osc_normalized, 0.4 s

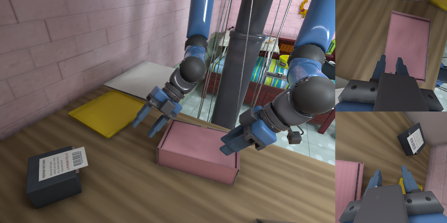R 600 -236 922, 54 -44 -71, 29 -70 65, 50. L 589 6 936, 3 -57 -82, -100 -6 0, 28. Base. Camera 992 -31 1300, -77 -26 -58, -35 93 5

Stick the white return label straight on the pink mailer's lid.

[0.383, -0.366, -0.035, -0.418, -0.032, 0.168, -0.07, 0.000, 0.000, 0.000, 0.000, 0.000, 0.000, 0.40, 0.000, 0.000, 0.000]
